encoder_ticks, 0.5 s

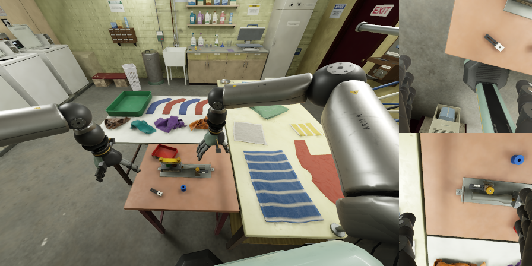R joints 107 27 -116 98 -70 13 70, 542 -150 1130, 0 0 -100, 0 100 0, 126, tips 0 -75 145, 23 74 147, 0 74 147, -23 74 147. L joints 110 50 -118 109 -74 8 -123, 501 284 1130, 0 0 -100, 0 -100 0, 126, tips 0 76 145, 23 -74 147, 0 -74 147, -23 -74 147. Torso joints 930. Base. Camera 139 -16 1662, 72 -12 -69, -16 -99 0
3271,2359,725,3167,1251,2192,2840,126,0,-75,145,23,74,147,0,74,147,-23,74,147,3300,2616,701,3288,1209,2139,649,126,0,76,145,23,-74,147,0,-74,147,-23,-74,147,930,0,0,2048

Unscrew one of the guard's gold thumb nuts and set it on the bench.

3274,2368,726,3180,1251,2188,2844,126,0,-75,145,23,74,147,0,74,147,-23,74,147,3304,2617,703,3300,1206,2137,659,126,0,76,145,23,-74,147,0,-74,147,-23,-74,147,930,63,122,2183
